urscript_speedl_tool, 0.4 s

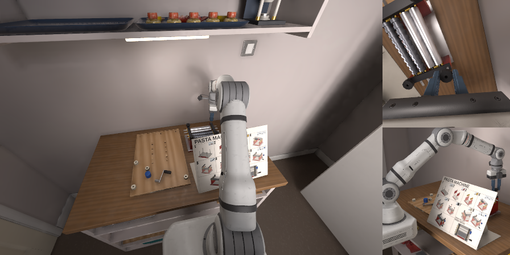R 138 579 744, 0 100 -1, 10 1 99, 27. Base. Camera 1608, 0 67 74, 100 0 0

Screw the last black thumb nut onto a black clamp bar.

speedl(in_tool([-0.008, 0.006, 0.024, 0.00, 0.01, -0.06]), a=5)
rq_move(255)
set_base([0.000, 0.000, 0.000])
